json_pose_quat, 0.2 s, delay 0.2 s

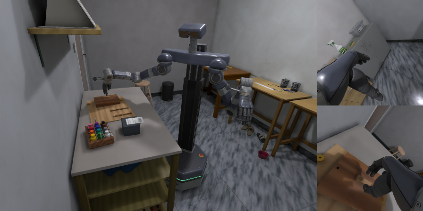R 299 -665 96, 0 0 -100, -61 -79 0, 28, tips 15 25 124, 23 68 125, 6 68 125, -10 40 66, -22 39 60. L 341 419 172, 20 4 -98, -96 -17 -20, 96, tips 15 12 123, 21 -106 124, 4 -106 125, -13 -107 122, -28 -104 102. Base. Camera 1359 373 680, -81 -39 -44, -45 89 3
{"right": {"position": [0.299, -0.665, 0.096], "rotation": [0.000, -0.947, 0.322, -0.001], "gripper": 0.028, "thumb": [0.015, 0.025, 0.124], "index": [0.023, 0.068, 0.125], "middle": [0.006, 0.068, 0.125], "ring": [-0.010, 0.040, 0.066], "little": [-0.022, 0.039, 0.060]}, "left": {"position": [0.341, 0.419, 0.172], "rotation": [0.079, -0.761, 0.640, -0.065], "gripper": 0.096, "thumb": [0.015, 0.012, 0.123], "index": [0.021, -0.106, 0.124], "middle": [0.004, -0.106, 0.125], "ring": [-0.013, -0.107, 0.122], "little": [-0.028, -0.104, 0.102]}, "base": [0.000, 0.000, 0.000]}

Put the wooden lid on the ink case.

{"right": {"position": [0.300, -0.665, 0.067], "gripper": 0.017, "thumb": [0.015, 0.031, 0.124], "index": [0.023, 0.063, 0.125], "middle": [0.006, 0.063, 0.124], "ring": [-0.010, 0.040, 0.065], "little": [-0.021, 0.039, 0.060]}}
